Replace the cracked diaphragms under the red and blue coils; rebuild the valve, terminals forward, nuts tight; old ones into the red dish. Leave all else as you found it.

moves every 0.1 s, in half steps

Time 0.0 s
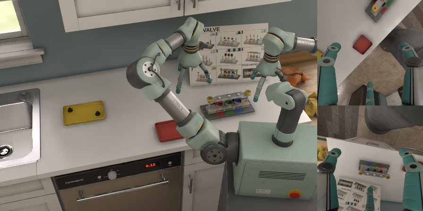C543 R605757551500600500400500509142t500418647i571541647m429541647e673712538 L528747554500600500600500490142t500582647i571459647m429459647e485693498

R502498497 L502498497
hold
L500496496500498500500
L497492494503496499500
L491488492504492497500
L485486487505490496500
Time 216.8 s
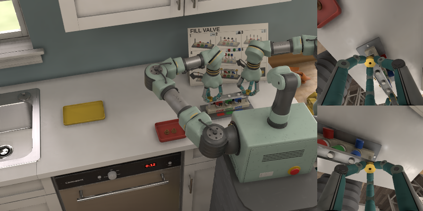C543 R603800595500600500600500494021t500481646i515509646m484509646e670728579 L556799583500600499483501598020t500518646i516490646m485490646e494741551

R500496500502646500500 L500496498502646498500
R500496500502646500500 L500496498500646498500
R500496500502646500500e497512504 L500496498500646500500
R500496500500648500500 L500496498500646500500
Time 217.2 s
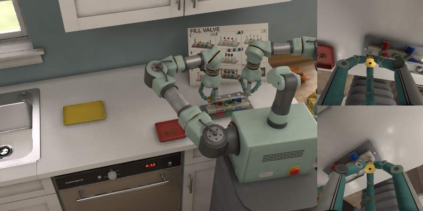C543 R603800594500600500559500419021t500481646i516510646m484509646e671731580 L556799584500600499566500575020t500518646i515490646m484490646e494737550

R500496500500648500500 L500496498500646500500
R502494500500648500500 L500496498500646498500
R502494500502646500500 L500496498500646498500
R502496500502646500500 L500496498500648498500i482514488m519512488
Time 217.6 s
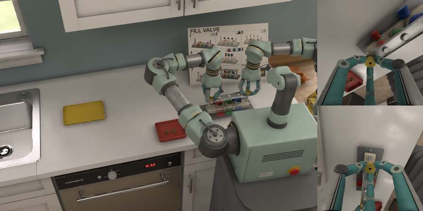C543 R602800595500600500474500404021t500481646i516510646m485509646e671734581 L556799584501600499600499497020t500518646i515490646m484491646e495733550

R502494498502646500500 L500496498500648500500
R502496498500648500500 L500494498500646500500
R502494498500648500500m518487489 L500496498500646500500
R502494498500648500500 L501494496500646498500
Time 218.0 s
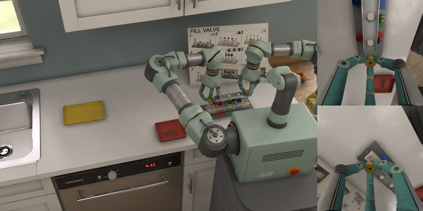C543 R602800595500600500408500460021t500481646i516509646m485509646e672738582 L556800584500600499561499420020t500519646i516491646m484491646e496730549

R502496498500646500500 L501494496500648498500
R502494498500620500500 L501494496500620498500
R503494496500572500500 L501494496502572500500
L501494496502530500500
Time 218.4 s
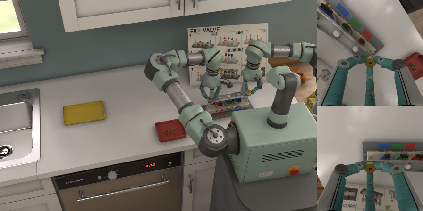C543 R603800595500600500405500531021t500481646i516509646m485509646e672742582 L556800584501600499492499400020t500519646i516491646m485491646e496727548

R501494496500508500500
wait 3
Li482514488m518512489
hold
R501492496
R501490494
hold
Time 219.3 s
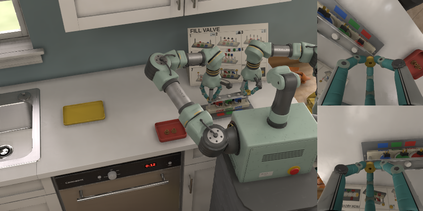C543 R603800595500600500406500534021t500481646i516509646m484509646e672742582 L556800584500600500489500401020t500519646i516491646m485491646e496727548

hold
R503492496500498500500t500508496i490493494m511493494 L501494496500498500500t500490496i490508495m510507495
R501492496500494500500t500501500i499499500m501499500 L501494496500494500500t500499500i499501500m501501500
R501492496500492500500t500499500i501501500m499501500 L501496496500492500500t500501500i501499500m499499500
R501492496500490500500t500497500i502501500m498501500 L501496496500492500500t500502499i502499499m498499499
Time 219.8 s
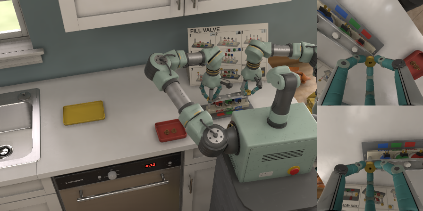C543 R603800595500600500405500532024t500480647i517510647m483510647e672742582 L556799584501600500491500400024t500520647i517490647m483490647e496727548

R503494496500492500500t500497499i503501499m498501499 L500498498500492500500t500503499i502499499m497499499
R500496498500484500500t500496499m498501499 L500496498500484500500t500505500i504498500m496499500
R500494498500448500500t500498500i503501500m498501499 L500494498500446500500m496498500
R500490498500404500500 L500488498500404502500
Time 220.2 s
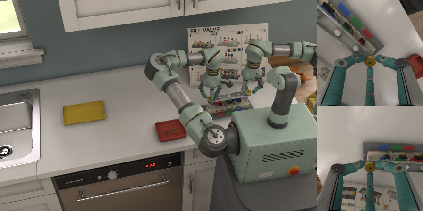C543 R603799595500600500402500519030t500476646i520511646m480511646e672741582 L556799584501600500504500400032t500525647i521488647m479488646e496727548

R500488498500374500500i502501500m498501500 L500488498500374502500
R501490496500362500500t500499500 L500490498500362502500
R500492498500360500500i501501500 L501494496500360500500
R500496498500358500500t500499501 L500496498500358500500
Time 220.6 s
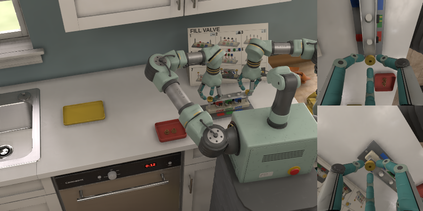C543 R603797595500600500417500444033t500475646i522512646m479512646e671736581 L556797584500600500574500433034t500525647i522487647m478487646e496729549

R500498498500358500500 L500498498500358500500
R500498498500358500500 L500498498500358500500
R500496498500358500500 L500498498500360502500
R503498496500358500500 L501498496500360502500
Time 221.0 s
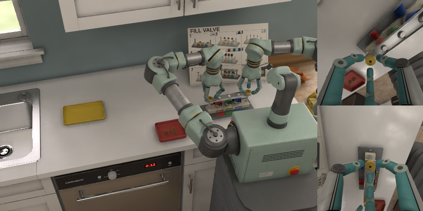C543 R603797595501600500489500401034t500475647i522513646m478512646e671732580 L556798584501600499599500512034t500525647i522487647m478487646e495732549

R501496496500358500500 L501498496500360502500e499528508
R501498496500360500500 L501496496502358500500
R500498498500360500500 L500498498500358500500
R500498498500360500500 L500498498500358500500
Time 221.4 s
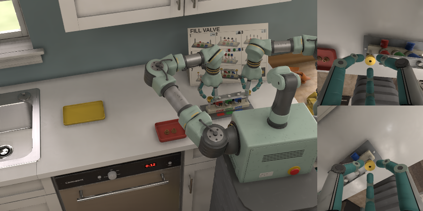C543 R603797595500600500559500420034t500475647i522513646m478512646e671729579 L556797584500600500564500577035t500525647i522487647m478487646e494736550

R500496498500358500500 L500498498500358502500
R500498498500358500500 L500496498500358502500
R500498498500358500500 L503498496500360502500
R502496498500358500500 L502498498500360500500
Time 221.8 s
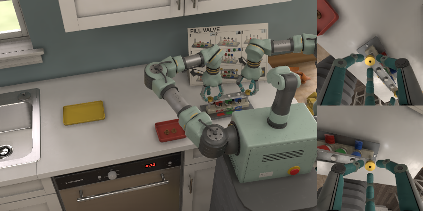C543 R603798595500600500600500492034t500475647i522513646m478512646e670726579 L556797584500600500484500599035t500525647i522487647m478487646e494741551

R502496498500358500500 L501498496500360500500
R501498496498360500500 L500498498500358500500
R501500496498360500500 L500500498500358502500
R500502498500360500500 L500502498500358502500
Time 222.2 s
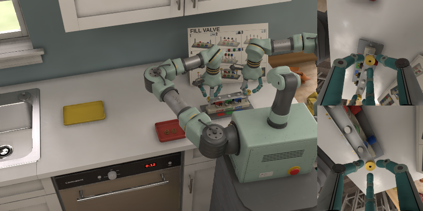C543 R603798595500600500563500578034t500475647i522513646m478512646e670724578 L556798584500600500410500543035t500525647i522487647m478487646e494746552

R500506498500358500500 L500506498500358500500e503546507
R500508498500366500500 L503508496500366500500
R500506498500406500500 L503506496500406500500
R500502498500452500500
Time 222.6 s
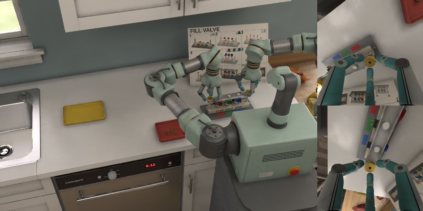C543 R603799595500600500490500600034t500475647i522513646m478512646e669724578 L556799584501600500406500467035t500525647i522487647m478487646e494753553

hold
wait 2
L500498498
hold
R502500498
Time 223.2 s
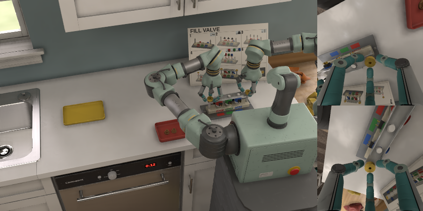C543 R603799595500600500484500599034t500475647i522513646m478512646e669724578 L556799584500600500408500461035t500525647i522487647m478487646e494753553

L500500498
R502500498
hold
hold
R498498498500502500500t500505500i497498501m503498501 L501496496500502500500t500496500i496502500m503502501
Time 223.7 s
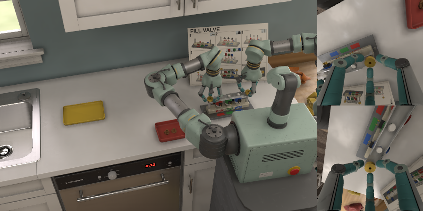C543 R603800595500600500484500599034t500475647i522513646m478512646e669724578 L556800584500600500408500461034t500525647i522487647m478487646e494753553

R498498498500506500500t500506500 L501496496500506500500t500495500i495503500
R498498498500508500500t500506499i496498500m504498500 L501496496500508500500t500495500m504502500
R500498498500516500500t500501500i495497500m505497500 L500498498500514500500t500495500i495503500m505503500
R500498498500552500500i495497500m505497500 L500498498500546500500t500495500i495503500m505503500
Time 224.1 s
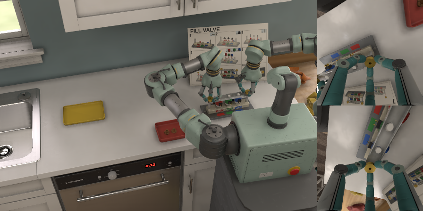C543 R602800595500600500491500600025t500479647i518510647m483510647e669724578 L556799583500600500405500468024t500520647i517490647m482489647e494753553

R500498498502596500500i495497500m503499500 L500498498500580500500t500500499i499501500m502502500
R500498498502628500500t500507498i494497497m506496497 L500498498500606500500t500491496i490507494m510506495
R501498496500638500500t500514493i484492490m516490490 L500500498500616500500t500484492i480512487m519511488
R501498496500642500500t500521489i475488483m525484482 L500498498500618498500m520510488
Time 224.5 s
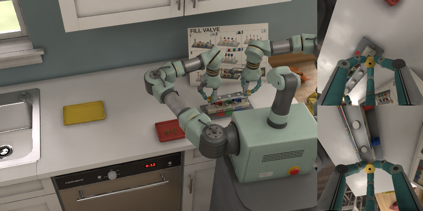C543 R602800595500600500561500579021t500482646i516507646m484511647e669726579 L556800583500600499404500529021t500519646i515490647m483492646e494749552

R501496496500642500500t500521489i474487482m526483481 L500496498500618498500m519509489
R501496496502642500500i474488483 L500496498500618498500t500485493i482513489m519507490
R501496496502642500500i474489483 L500496498502620500500
R501496496502642500500t500519490m525482482 L500496498502620500500i483514489m520507490
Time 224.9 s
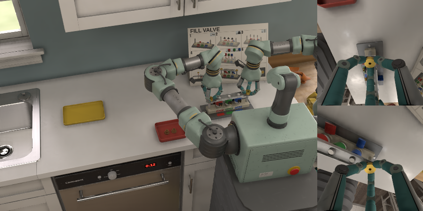C543 R602800595501600500600499506020t500483646i516506646m485512646e670728579 L556800584500600499448501585021t500518646i515490647m483492646e494744551

R501496496500642500500i473490483 L501496496502620500500
R501494496500642500500 L501496496500618498500
R501494496500642500500 L501496496500618498500
R499494496502642500500 L501496496500618498500
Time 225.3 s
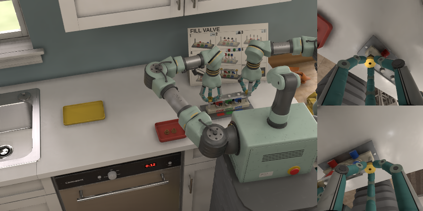C543 R603800595500600499569499428020t500483646i517506646m486512646e671731580 L556800584500600500517500599021t500518646i515490647m482493646e494740551

R499494496502642500500i472491483m524480482 L501496496500620500500t500484492i482515487m522506488
R498496498502642500500 L501496496500620500500t500482491i480517485m525507486
R498494498500642500500i471494483m522479482 L501496496500620500500t500480490i478519483m528507484
R498494498500644500500 L501496496500620498500t500480489i478521482m529507483
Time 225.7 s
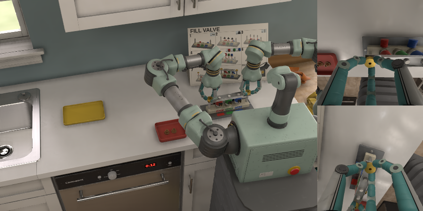C543 R603800595500600500502500400020t500483646i518505646m487513646e671734581 L556800584500600500572500570020t500518646i513488646m482494646e494736550

R498494498500636500500e499514504 L499496496500614498500m530506483
R498494498502596500500i470495484m521478483 L499496496500580500500i479524482m530504483
R498494498502550500500i469496483m519476483 L499494496500542500500
Li481526482m531501483
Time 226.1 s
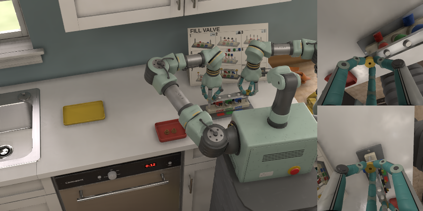C543 R603800595500600500443500418020t500482646i517507646m489514646e671736581 L556800584500600499597500524020t500517646i513487646m482496646e495733550

Ri469494482m517474483
R500494498500502500500 Li481527482m532500484
Rt500515493i477493488m516482488 Lt500485493i482519487m525503488
Rt500505498i492498497m505493497 Lt500495498i494507497m508501497
Rt500499500i501500500m499500500 L498494498t500501500i501500500m499500500
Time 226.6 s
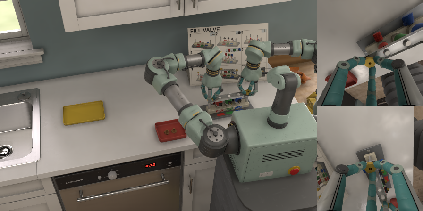C543 R602800595500600500442500418021t500482646i517509647m489514646e671736581 L556800584500600500597500524021t500518646i513487646m481496646e495733550

R500494498t500498500i501501500m498501500 Lt500502500i502499500m498499500
Rt500497500i502502500m497501500 Lt500502500i503499500m498497500
Rt500496499i502502499m496501499 Lt500503499i504498499m498497499
R501494496t500488500i510507499m487503500 L500494498t500512499i512496500m491491500
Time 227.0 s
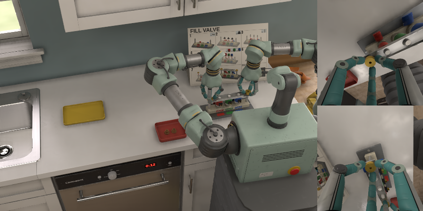C543 R602799595500600500442500419027t500478646i520510647m486516646e671736581 L556799583500600499597500523027t500522646i516485646m479494646e495733550

R501476496t500481501i516510500m480506501 L500476498t500520500i519493500m485487501
R505454495t500482501i515510501m480506501 L497454493t500518501i518494501m486487501
R526434492t500489500i510506500m487504500 L483434481i512496500m491491500
R551426486i505503500 L461426463t500504500i506498500
